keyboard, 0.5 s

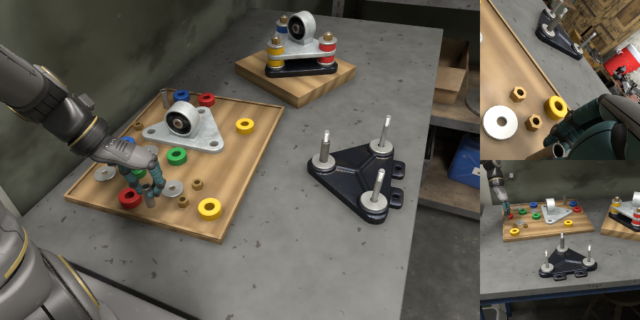R -183 447 430, 0 100 1, 99 0 -16, 8, tips 13 29 105, 20 49 105, 6 50 105. Base. Camera 516, -4 67 74, 100 6 0

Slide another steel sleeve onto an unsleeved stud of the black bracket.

> d103 r23 w10 q2 x8
